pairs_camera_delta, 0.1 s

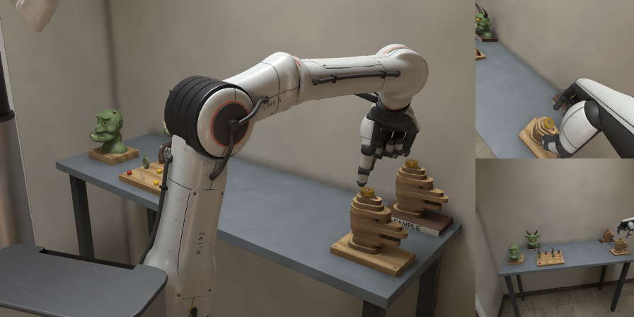R 288 26 1178, -15 90 40, 42 -31 85, 43, tips 20 22 177, 22 113 178, 9 61 101, -14 58 87, -31 56 79. Base. Camera 1513, -1 -94 -35

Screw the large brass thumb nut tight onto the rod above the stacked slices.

position x=-13 y=-10 z=-23 rotation rx=+5.6 ry=-4.4 rz=+11.8 grip=+9 thumb thumb_x=+1 thumb_y=-7 thumb_z=+0 index index_x=+0 index_y=+4 index_z=+0 middle middle_x=+0 middle_y=+1 middle_z=+4 ring ring_x=+0 ring_y=+0 ring_z=+3 little little_x=+1 little_y=+0 little_z=+2 | base forward=+0 left=+0 turn_left=+0.0
